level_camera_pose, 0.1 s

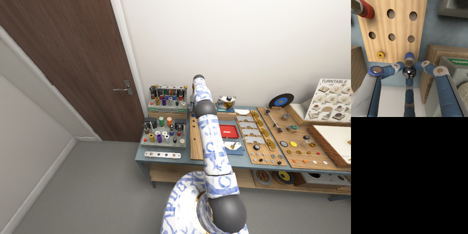R 151 651 675, 1 100 0, -88 1 48, 28, tips 0 -22 147, 19 11 147, -19 11 147. Base. Head 3 48. Camera 1613, 0 74 67, 100 0 0
R538663419501600500412501548028t500500500i500500500m500500500 B500500500 E500500

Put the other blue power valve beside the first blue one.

R538663419501600500412501548011t500502500i499500500m504498500
